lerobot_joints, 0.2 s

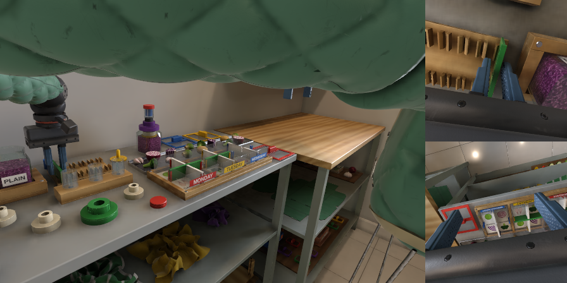R joints 98 38 -79 144 -74 95 -73, 410 -59 1109, 0 0 -100, 0 100 0, 110. L joints 93 57 -106 92 91 -76 32, 827 434 877, 0 0 -100, 4 100 0, 18. Torso joints 656. Base. Camera 112 603 1164, 65 -71 -29, -72 -69 6
{"right_j1.pos": 97.6, "right_j2.pos": 37.9, "right_j3.pos": -78.6, "right_j4.pos": 144.2, "right_j5.pos": -73.8, "right_j6.pos": 94.5, "right_j7.pos": -72.5, "right_grip.pos": 100, "left_j1.pos": 92.7, "left_j2.pos": 56.8, "left_j3.pos": -105.9, "left_j4.pos": 91.6, "left_j5.pos": 90.8, "left_j6.pos": -76.0, "left_j7.pos": 32.5, "left_grip.pos": 16, "t1.pos": 655.8, "forward.pos": 0.0, "left.pos": 0.0, "turn_left.pos": 0.0}

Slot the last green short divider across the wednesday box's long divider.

{"right_j1.pos": 97.6, "right_j2.pos": 37.9, "right_j3.pos": -78.6, "right_j4.pos": 144.1, "right_j5.pos": -73.8, "right_j6.pos": 94.5, "right_j7.pos": -72.5, "right_grip.pos": 100, "left_j1.pos": 92.7, "left_j2.pos": 56.8, "left_j3.pos": -105.9, "left_j4.pos": 91.6, "left_j5.pos": 90.9, "left_j6.pos": -76.0, "left_j7.pos": 32.4, "left_grip.pos": 0, "t1.pos": 655.8, "forward.pos": 0.0, "left.pos": 0.0, "turn_left.pos": 0.0}
